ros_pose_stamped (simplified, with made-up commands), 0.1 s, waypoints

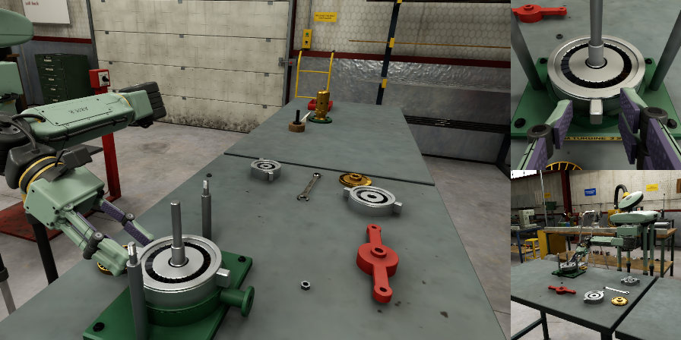R 754 -216 69, 85 -2 -53, -3 -100 0, 46. Base. Camera 1031 -546 359, -25 89 -38, 96 29 4
pose: {position: {x: 0.7544, y: -0.2157, z: 0.0688}, orientation: {x: 0.875, y: -0.012, z: 0.484, w: 0.007}}
gripper: {position: 0.0457}
base: {forward: 0.0000, left: 0.0000, turn_left: 0.000}

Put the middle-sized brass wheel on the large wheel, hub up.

pose: {position: {x: 0.7419, y: -0.2153, z: 0.0942}, orientation: {x: 0.874, y: -0.010, z: 0.485, w: 0.001}}
base: {forward: -0.0001, left: -0.0007, turn_left: 0.000}
